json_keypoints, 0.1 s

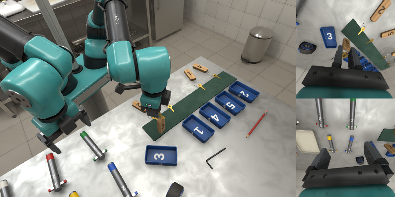R 527 -328 1068, 0 0 -100, 0 100 0, 94. L 652 -106 1025, -5 -1 -100, -33 94 1, 19. Camera 886 -383 1491, -45 49 -75, 79 60 -8
{"right": {"points": [527.1, -328.2, 1187.7, 527.1, -385.3, 1067.7, 527.1, -271.3, 1067.6]}, "left": {"points": [658.3, -105.0, 1144.8, 645.8, -87.5, 1025.1, 658.7, -124.2, 1024.7]}}

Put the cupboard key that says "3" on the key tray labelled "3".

{"right": {"points": [527.0, -328.5, 1187.6, 527.0, -385.5, 1067.6, 527.0, -271.5, 1067.6]}, "left": {"points": [669.7, -149.8, 1144.8, 657.4, -136.3, 1025.1, 671.5, -166.4, 1024.8]}}
